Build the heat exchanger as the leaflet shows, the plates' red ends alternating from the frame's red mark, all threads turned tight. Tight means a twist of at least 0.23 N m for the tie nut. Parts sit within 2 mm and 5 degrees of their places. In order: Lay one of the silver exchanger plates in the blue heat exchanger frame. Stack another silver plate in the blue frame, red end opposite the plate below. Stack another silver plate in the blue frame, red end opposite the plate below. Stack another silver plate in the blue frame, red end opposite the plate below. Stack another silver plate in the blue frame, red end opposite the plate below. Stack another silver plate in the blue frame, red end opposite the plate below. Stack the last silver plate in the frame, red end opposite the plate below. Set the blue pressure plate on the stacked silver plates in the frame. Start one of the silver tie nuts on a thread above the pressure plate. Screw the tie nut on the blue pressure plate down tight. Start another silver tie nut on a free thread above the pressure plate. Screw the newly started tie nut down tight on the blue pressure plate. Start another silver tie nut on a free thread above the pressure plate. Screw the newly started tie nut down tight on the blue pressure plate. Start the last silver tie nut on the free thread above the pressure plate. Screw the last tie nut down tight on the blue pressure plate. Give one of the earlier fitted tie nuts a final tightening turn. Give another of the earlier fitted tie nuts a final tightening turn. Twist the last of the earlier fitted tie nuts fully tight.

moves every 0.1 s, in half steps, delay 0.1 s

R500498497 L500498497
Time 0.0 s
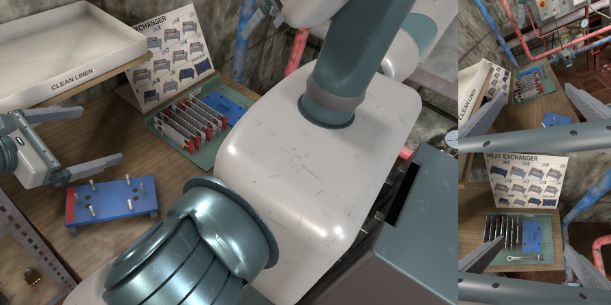C548 R537610473468587537575499567128e643554447 L446621366555543572570523433128e421655262

B496498502
B487493506
B474487512
B463481518
B454476522
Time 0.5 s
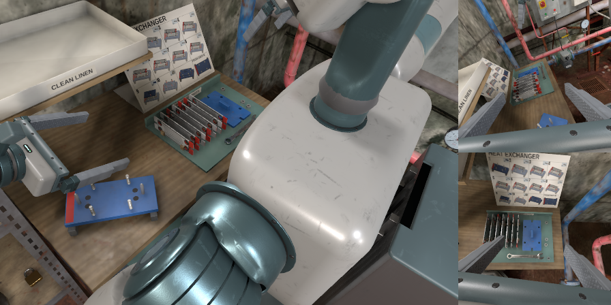C548 R541610470467587536572499569128e650554447 L455621361552543573572523435128e434655256

B448473524
B447473525
B450474524
B455476522
B463481518
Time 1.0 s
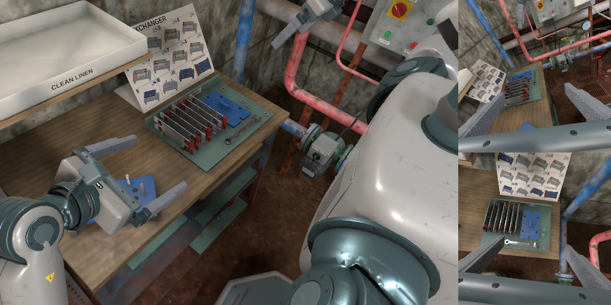C548 R559610465463587533566499575128e668555452 L483620348545543578578524442128e470655242

B473487513
B485493507
hold
hold
hold
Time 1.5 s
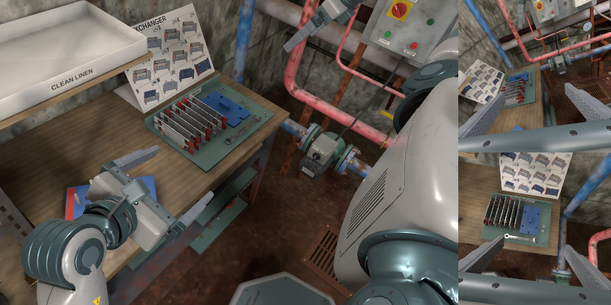C548 R563610463463587532564499577128e672555454 L490621344543543579579523444128e481655238

hold
hold
hold
hold
hold
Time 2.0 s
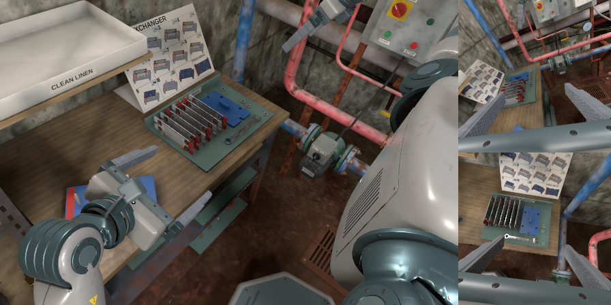C548 R564610463463587532564499577128e673554453 L491620344543543579579524444128e481655238

hold
hold
hold
hold
R502500496 L502502496
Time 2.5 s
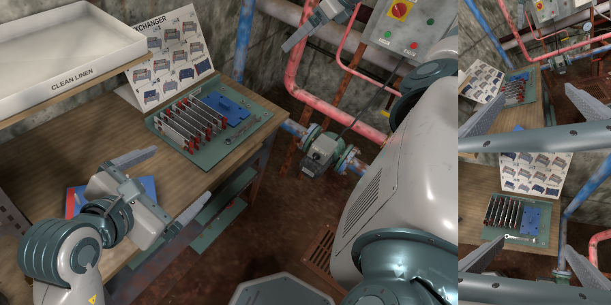C548 R563610463463587532564499577128e673555453 L490621344543543579579523444128e481655238

R500510497e497514502 L500510497e500512500
R500522497e497528502 L500524497e498524501
R500538497e497544502 L500538497e497540502
R502550499e497554502 L500550497e501552502
R502562499e498556501 L502562499e506560498
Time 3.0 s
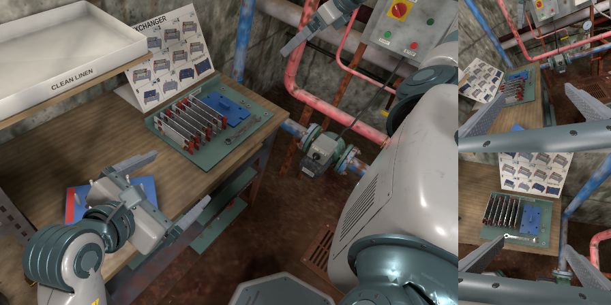C548 R563616463463587532564499577128e673560453 L490627344543543579579523444128e481660238

R503564498e498558501 L502564499e506560498
R502560496e498558501 L502560499e504558499
R502554496e497558502 L500556497e503556500
R500552497e497556502 L500554497e501554502
R502550499e497556502 L500550497e498552501
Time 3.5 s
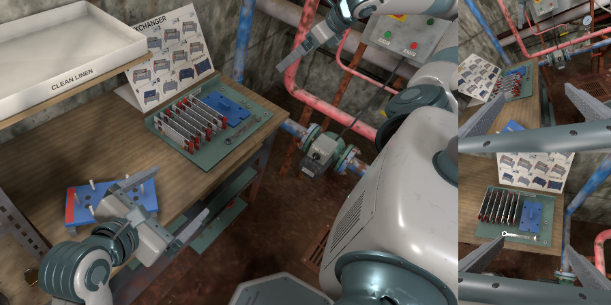C548 R563628463463587532564499577128e673572453 L490639344543543579579523444128e482672238

R502550499e497556502 L502550496e498552501
R502550499e497556502 L502550496e498552501
R500550497e497556502 L502552496e500554500
R502552496e497556502 L500554497e500554500
R502550496e497556502 L500552497e498554501
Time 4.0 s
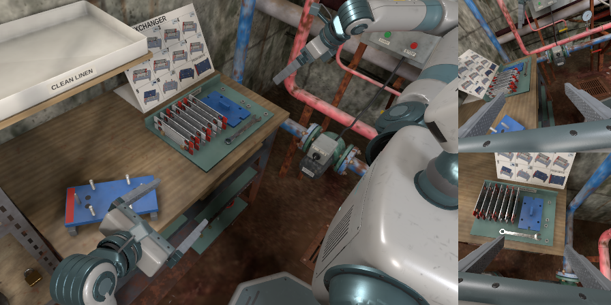C548 R563640463463587532564499577128e673583453 L490650344543543579579523444128e482684237

R502550496e497558502 L500552497e498554501
R502550499e497558502 L502552499e497554502
R502550499e497558502 L502550499e497554502
R502542499e497558502 L502542499e492550506
R500530497e497544502 L500530497e492536506
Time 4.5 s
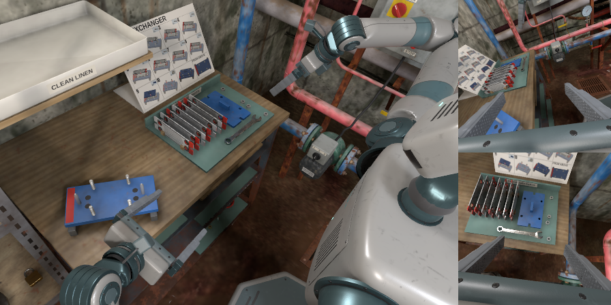C548 R563650463463587532564499577128e673594453 L490661344543543579579523444128e481695238

Re497524502
hold
hold
hold
R486504498498500501460 L494502509499502506460
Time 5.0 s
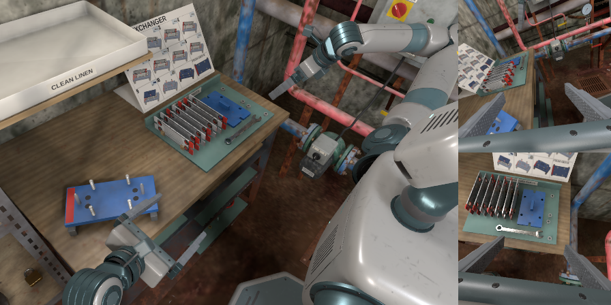C548 R563652463463587532564499577128e673597453 L490663344543543579579523444128e481697238

R470508497498502501460 L488504524500506513460
R449512499497502502460 L480506540499510518460
R434516500498504504460 L473510551498514524485
R426520501496504505460e376672582 L471512557497516530500
R414524500496506505466e353682574 L465512567498516534500
